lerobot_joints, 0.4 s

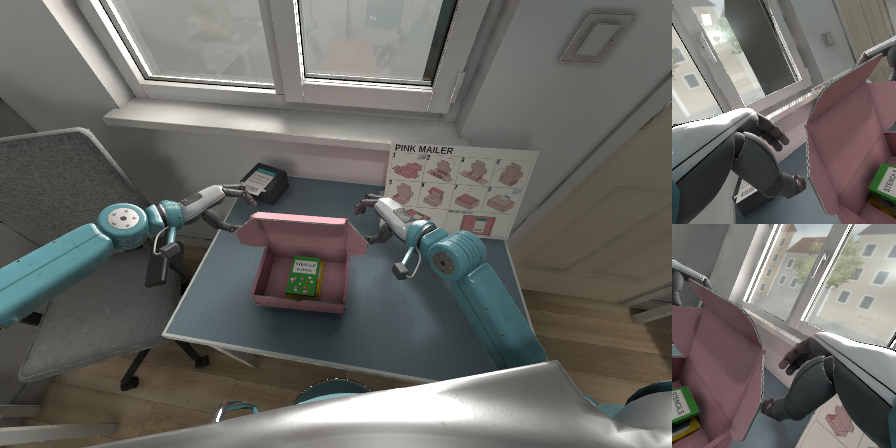R joints 0 18 -12 123 26 -44 11, 470 -129 190, 39 42 -82, 86 15 48, 52, tips 15 13 124, 21 80 125, 4 80 125. L joints 49 51 -62 90 121 -23 -45, 542 154 190, 14 -55 -82, -70 53 -48, 52, tips 15 -13 124, 21 -81 126, 4 -80 125. Torso joints 326. Base. Camera 135 -11 654, 60 -9 -80, -15 -99 0
{"right_j1.pos": -0.1, "right_j2.pos": 17.9, "right_j3.pos": -11.6, "right_j4.pos": 123.4, "right_j5.pos": 26.1, "right_j6.pos": -43.9, "right_j7.pos": 10.6, "right_grip.pos": 54, "right_thumb_x.pos": 15.3, "right_thumb_y.pos": 13.5, "right_thumb_z.pos": 124.5, "right_index_x.pos": 21.0, "right_index_y.pos": 80.4, "right_index_z.pos": 125.3, "right_middle_x.pos": 4.1, "right_middle_y.pos": 80.4, "right_middle_z.pos": 125.2, "left_j1.pos": 49.5, "left_j2.pos": 50.9, "left_j3.pos": -62.3, "left_j4.pos": 89.6, "left_j5.pos": 120.8, "left_j6.pos": -22.6, "left_j7.pos": -45.0, "left_grip.pos": 54, "left_thumb_x.pos": 14.7, "left_thumb_y.pos": -13.4, "left_thumb_z.pos": 124.1, "left_index_x.pos": 21.1, "left_index_y.pos": -80.6, "left_index_z.pos": 125.6, "left_middle_x.pos": 4.3, "left_middle_y.pos": -80.4, "left_middle_z.pos": 125.4, "t1.pos": 326.2, "forward.pos": 0.0, "left.pos": 0.0, "turn_left.pos": 0.0}

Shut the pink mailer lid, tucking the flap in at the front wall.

{"right_j1.pos": -0.6, "right_j2.pos": 16.2, "right_j3.pos": -12.5, "right_j4.pos": 124.3, "right_j5.pos": 23.9, "right_j6.pos": -45.2, "right_j7.pos": 11.1, "right_grip.pos": 54, "right_thumb_x.pos": 15.4, "right_thumb_y.pos": 13.6, "right_thumb_z.pos": 124.5, "right_index_x.pos": 20.9, "right_index_y.pos": 80.4, "right_index_z.pos": 125.3, "right_middle_x.pos": 4.2, "right_middle_y.pos": 80.5, "right_middle_z.pos": 125.2, "left_j1.pos": 49.7, "left_j2.pos": 51.9, "left_j3.pos": -64.0, "left_j4.pos": 92.3, "left_j5.pos": 119.1, "left_j6.pos": -20.6, "left_j7.pos": -42.6, "left_grip.pos": 54, "left_thumb_x.pos": 14.7, "left_thumb_y.pos": -12.6, "left_thumb_z.pos": 124.9, "left_index_x.pos": 21.2, "left_index_y.pos": -80.7, "left_index_z.pos": 125.7, "left_middle_x.pos": 4.4, "left_middle_y.pos": -80.8, "left_middle_z.pos": 125.5, "t1.pos": 326.3, "forward.pos": 0.1, "left.pos": 0.2, "turn_left.pos": 0.0}
